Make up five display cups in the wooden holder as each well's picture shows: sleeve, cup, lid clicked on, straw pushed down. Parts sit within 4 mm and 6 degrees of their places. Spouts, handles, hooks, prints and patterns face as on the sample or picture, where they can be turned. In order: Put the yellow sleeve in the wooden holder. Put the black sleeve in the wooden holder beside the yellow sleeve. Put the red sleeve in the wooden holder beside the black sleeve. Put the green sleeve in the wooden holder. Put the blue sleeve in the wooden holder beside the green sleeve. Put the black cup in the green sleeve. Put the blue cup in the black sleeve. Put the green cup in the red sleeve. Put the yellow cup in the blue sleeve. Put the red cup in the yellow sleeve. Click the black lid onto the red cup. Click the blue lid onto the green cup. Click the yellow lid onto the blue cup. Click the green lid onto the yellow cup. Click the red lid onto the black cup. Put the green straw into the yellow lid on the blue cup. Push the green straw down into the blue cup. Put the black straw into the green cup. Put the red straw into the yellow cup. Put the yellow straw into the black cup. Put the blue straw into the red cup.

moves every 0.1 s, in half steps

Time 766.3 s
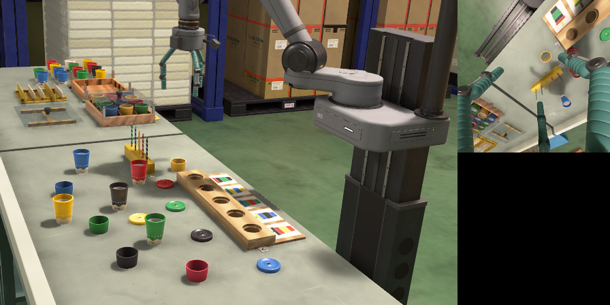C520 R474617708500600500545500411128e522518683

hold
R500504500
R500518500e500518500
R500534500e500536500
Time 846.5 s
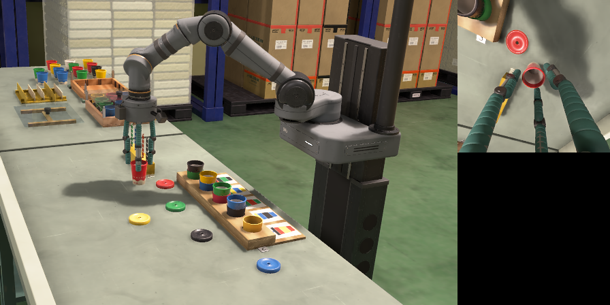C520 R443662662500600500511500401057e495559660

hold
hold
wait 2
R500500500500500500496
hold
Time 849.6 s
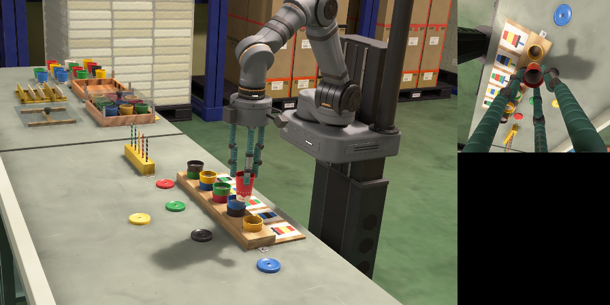C520 R521638588500600501511501401047e558537626

R545532455
R525540476
R507532493
R500520500
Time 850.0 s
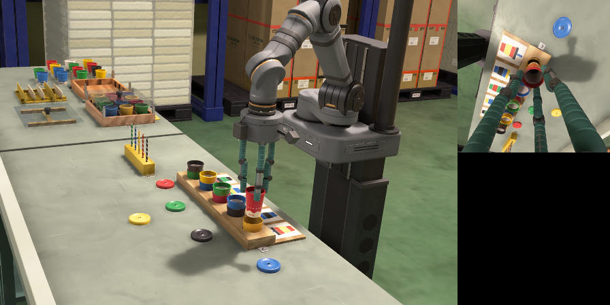C520 R526645583500600501511501401047e559540620

R500508500
hold
R500500500
hold
R500502500
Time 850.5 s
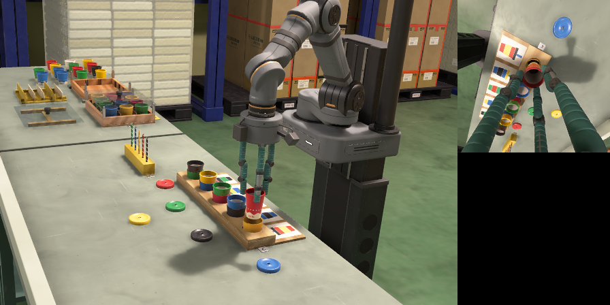C520 R526646583500600500511500401047e559541620

R500514500
R500528500500500502500
R498544500
R500554500
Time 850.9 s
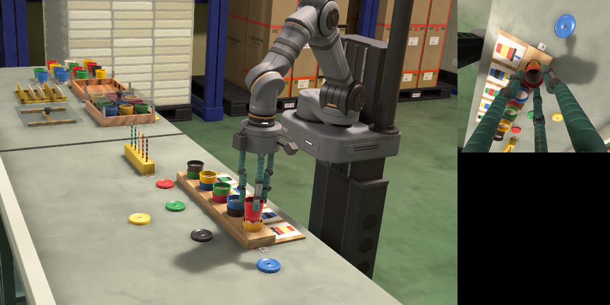C520 R526654583499600500511500401047e558543618

R500548500e494522487
R500530500
R500516500
R500510500500500500516
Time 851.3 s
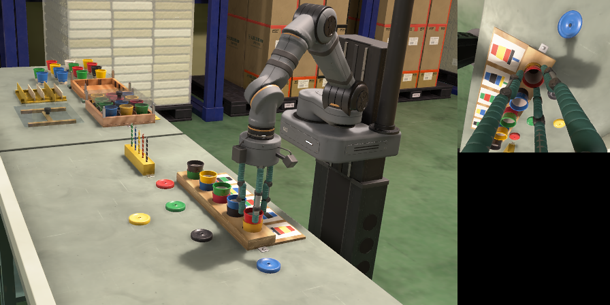C520 R526660583499600500511500401047e556547616

hold
hold
hold
hold
hold
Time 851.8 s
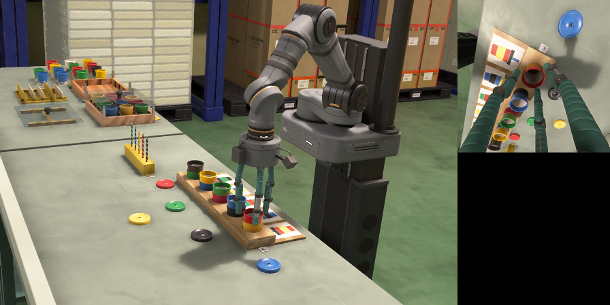C520 R526660583499600500511500401063e556547615

R500488500
R500472500
R494462501
R480462498500500500506
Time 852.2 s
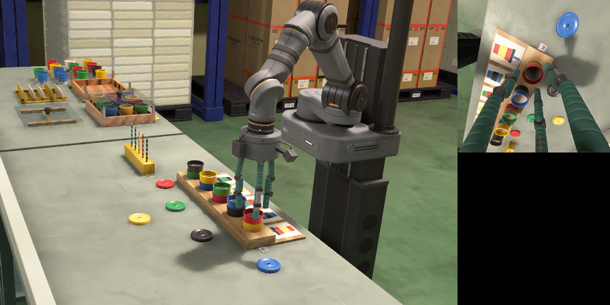C520 R526655583499600500511500401063e557545617

R450480497
R421500496
R407518495
R405530497
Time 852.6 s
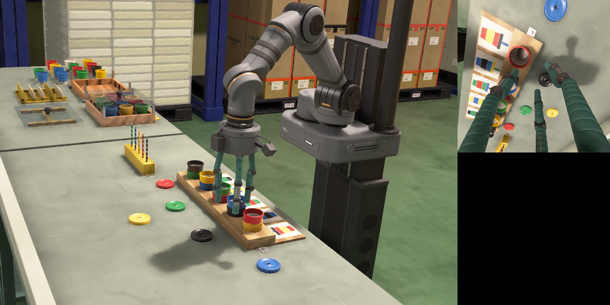C520 R511654582499600500511500401069e547548616

R415546497498498500500
R429558497
R456558496
R478550498
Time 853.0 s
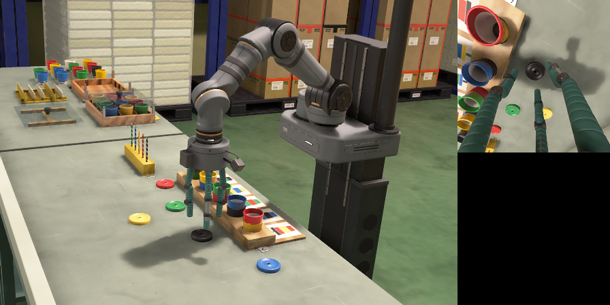C520 R496665581500600500512500401069e532557613

R494532499
R498518500
R500508500
R500504500
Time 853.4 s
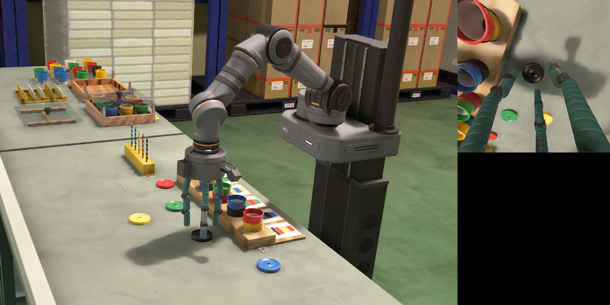C520 R495670581500600500512500401069e531560612

hold
hold
R500512500
R500522500
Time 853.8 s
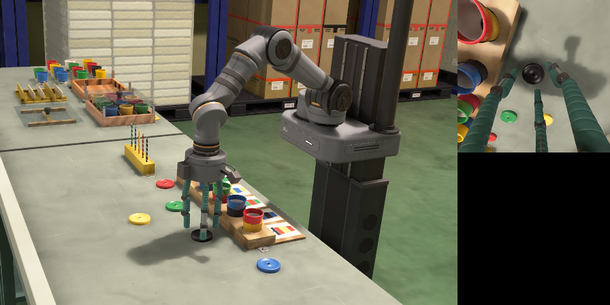C520 R495672581500600500512500401069e530561611

R500524500
R500518500
R502510500
hold
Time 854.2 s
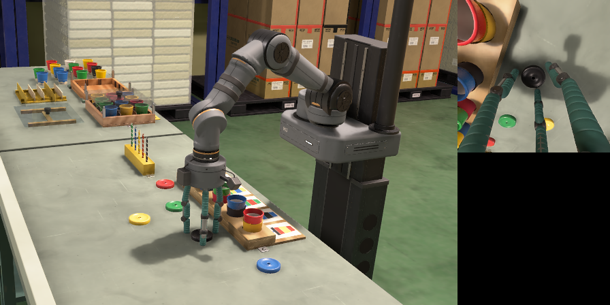C520 R495675581500600500512500401069e529563611

hold
R500500500500500500476
hold
hold
hold
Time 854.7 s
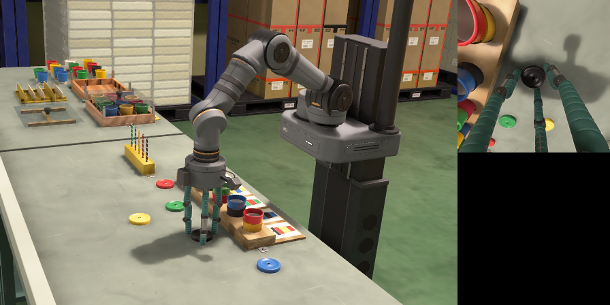C520 R495675581500600500512500401056e529563611

hold
hold
hold
hold
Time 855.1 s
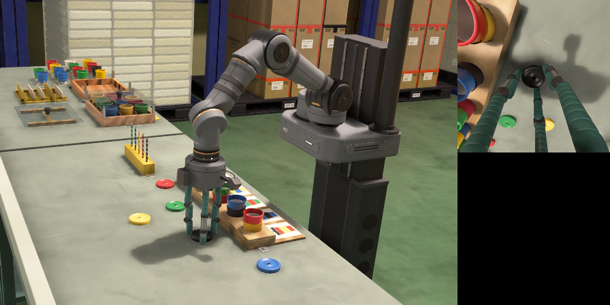C520 R495675581500600500512500401054e529563611

hold
hold
R500484500
R502466498
R512438500e526468513
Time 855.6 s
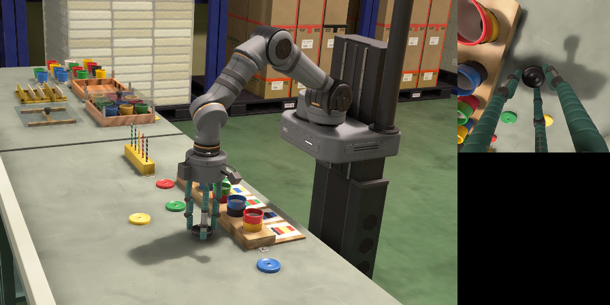C520 R495670581500600499512499401054e531561611

R526420503
R552418503
R579434504
R597458505
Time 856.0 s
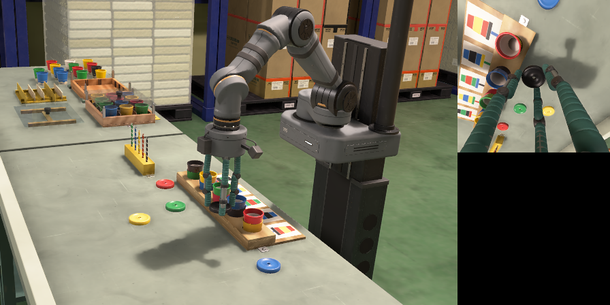C520 R508654582499600499512499401054e543549616

R601480506
R586494506
R564502504
R536508503
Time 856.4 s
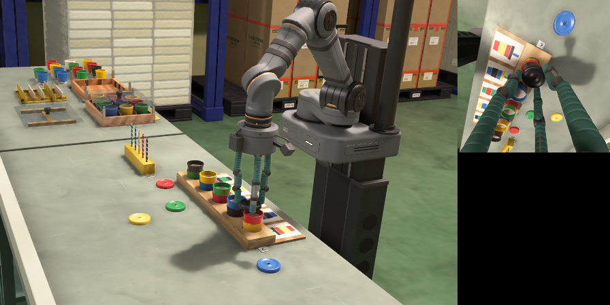C520 R525653583499600499512499401054e556544618

R518510501
hold
R502502500
hold
hold
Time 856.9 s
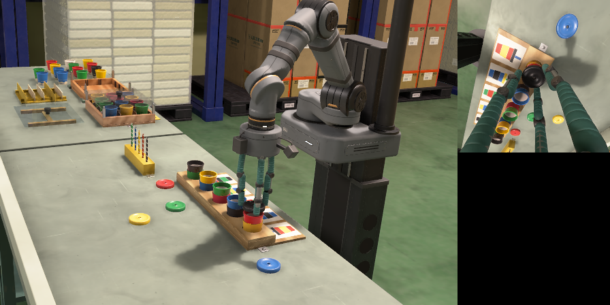C520 R527654583500600500512500401054e558544618

R500508500
R500516500
R500522500
R500522500
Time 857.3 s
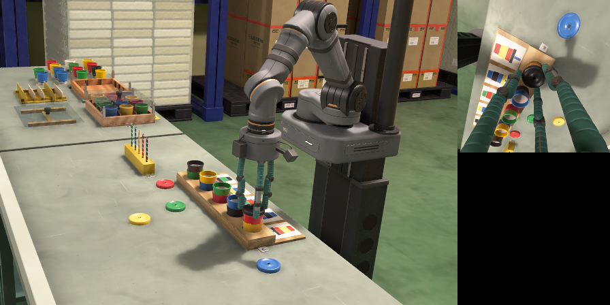C520 R527657583500600500512500401054e557545617

R500518500
R500518500
R500520500
hold
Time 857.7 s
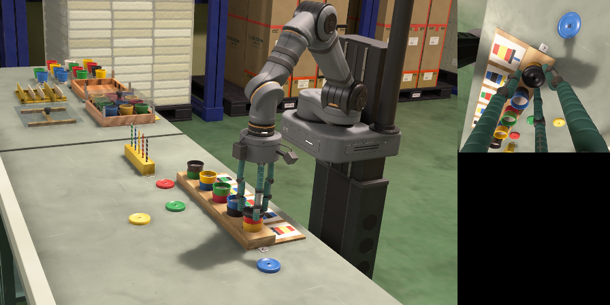C520 R527658583499600499512499401054e556545616

hold
R500510500
R500502500500500498515
hold
